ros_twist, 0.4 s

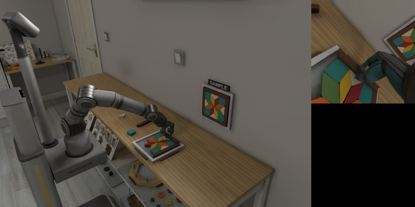R 488 -245 38, 1 0 -100, 100 -2 1, 7, tips 13 25 104, 13 53 105, 5 38 53. Base. Camera -152 -1101 764, 50 75 -44, 82 -57 -5

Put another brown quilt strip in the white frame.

twist: {linear: {x: 0.001, y: -0.001, z: 0.013}, angular: {x: 0.00, y: 0.00, z: 0.00}}
gripper: {position: 0.012}
thumb: {thumb_x: 0.000, thumb_y: -0.019, thumb_z: 0.003}
index: {index_x: -0.001, index_y: 0.017, index_z: 0.003}
middle: {middle_x: 0.000, middle_y: 0.000, middle_z: 0.000}
cmd_vel: {linear: {x: 0.000, y: 0.000}, angular: {z: 0.000}}
